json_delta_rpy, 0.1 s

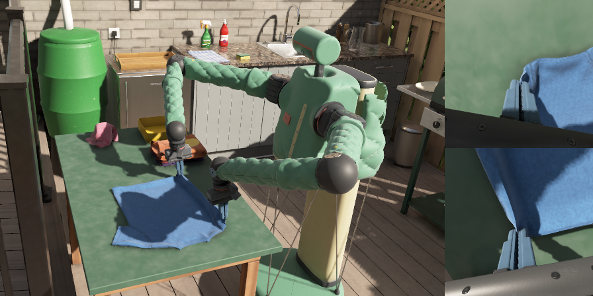R 596 -182 843, -12 0 -99, 99 0 -12, 3. L 556 202 853, -12 0 -99, 99 0 -12, 3. Base. Camera 1232 1521 1856, -40 -81 -44, -91 41 7

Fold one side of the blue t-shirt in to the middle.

{"right": {"position": {"x": 9.4, "y": 0.5, "z": 4.0}, "rotation": {"roll": 0.1, "pitch": 2.2, "yaw": 0.0}, "grip": 0.00}, "left": {"position": {"x": 12.4, "y": 1.0, "z": 5.9}, "rotation": {"roll": 0.0, "pitch": 2.2, "yaw": 0.0}, "grip": 0.01}}
